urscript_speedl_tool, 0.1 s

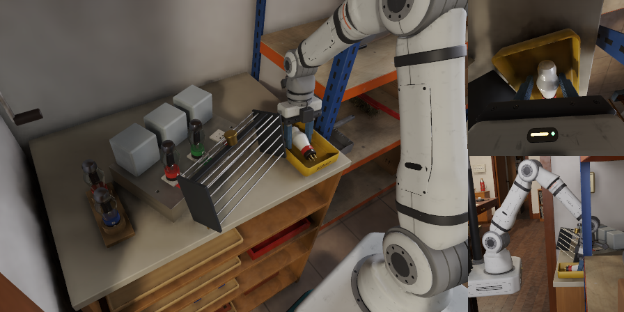R 199 627 671, 10 97 -24, 92 0 38, 53. Camera 649, 2 72 70, 100 -3 0

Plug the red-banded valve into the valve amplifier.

speedl(in_tool([-0.019, 0.000, -0.072, 0.00, 0.00, 0.00]), a=5)
rq_move(132)
